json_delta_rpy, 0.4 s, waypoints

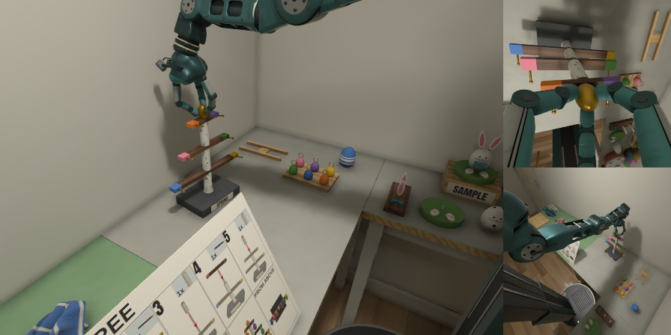R 668 77 307, -6 -26 -96, -35 -90 27, 23, tips 0 -20 151, 17 10 152, -17 10 151. Base. Camera 52 612 617, 54 -66 -53, -77 -64 1

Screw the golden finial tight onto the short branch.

{"arm": {"position": {"x": 2.0, "y": -1.5, "z": -0.3}, "rotation": {"roll": 2.7, "pitch": 0.9, "yaw": -47.5}, "grip": 0.05, "thumb": {"thumb_x": 0.0, "thumb_y": 13.5, "thumb_z": -6.6}, "index": {"index_x": -18.8, "index_y": -11.3, "index_z": -11.4}, "middle": {"middle_x": 18.4, "middle_y": -10.1, "middle_z": -10.5}}, "base": {"forward": -0.1, "left": 0.0, "turn_left": 0.0}}
